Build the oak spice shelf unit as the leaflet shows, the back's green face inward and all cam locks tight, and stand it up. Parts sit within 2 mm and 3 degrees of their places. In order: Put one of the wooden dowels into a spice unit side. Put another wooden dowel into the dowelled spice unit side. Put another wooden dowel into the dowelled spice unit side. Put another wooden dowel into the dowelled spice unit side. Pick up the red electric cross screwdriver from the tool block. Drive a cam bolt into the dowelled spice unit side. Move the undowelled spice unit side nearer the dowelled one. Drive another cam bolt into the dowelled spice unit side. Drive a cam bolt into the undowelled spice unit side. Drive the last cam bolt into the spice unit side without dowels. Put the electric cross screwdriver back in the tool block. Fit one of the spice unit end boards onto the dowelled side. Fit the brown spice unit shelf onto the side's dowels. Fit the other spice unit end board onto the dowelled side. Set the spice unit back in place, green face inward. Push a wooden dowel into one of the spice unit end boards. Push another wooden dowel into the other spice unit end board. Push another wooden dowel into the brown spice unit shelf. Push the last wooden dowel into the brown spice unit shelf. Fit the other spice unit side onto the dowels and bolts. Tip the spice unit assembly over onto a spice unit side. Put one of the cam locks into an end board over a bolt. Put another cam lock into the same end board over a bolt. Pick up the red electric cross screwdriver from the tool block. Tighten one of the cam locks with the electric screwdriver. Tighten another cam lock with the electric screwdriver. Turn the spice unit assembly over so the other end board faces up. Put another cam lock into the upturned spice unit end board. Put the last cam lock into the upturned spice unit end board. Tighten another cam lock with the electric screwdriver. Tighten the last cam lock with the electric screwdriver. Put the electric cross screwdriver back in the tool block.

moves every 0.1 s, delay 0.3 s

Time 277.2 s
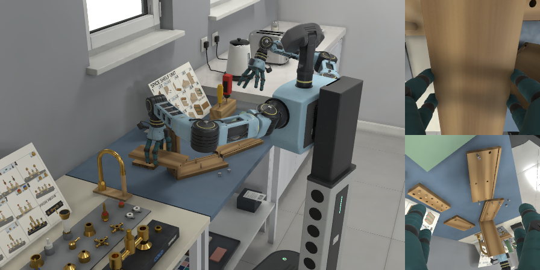C525 R557698807466583456556480419112t519434631i519566631m481566632r481434632e648672813 L456722676499600501544500590089t519552632i519447632m481447632r481552632e503674615

L502439500
L502450500
L502462499
L502475500
hold
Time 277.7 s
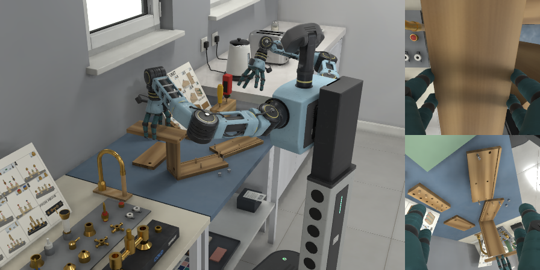C525 R557698807466583456556480419112t519434631i519566631m481566632r481434632e648672813 L456695676499600501544500590089t519552632i519447632m481447632r481552632e501667619

L501494500
hold
hold
hold
B500502505
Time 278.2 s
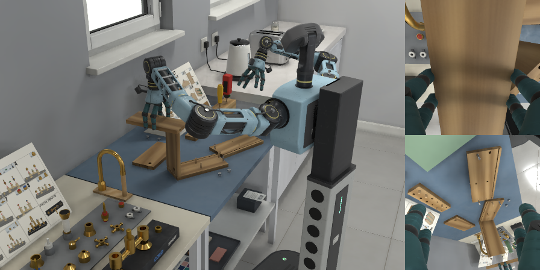C525 R557698807466583456556480419112t519434631i519566631m481566632r481434632e648672813 L456687676500600501544500590089t519552632i519447632m481447632r481552632e500663621

B499507518
B497514536
B496519552
B495523560
B495523560
B495520552
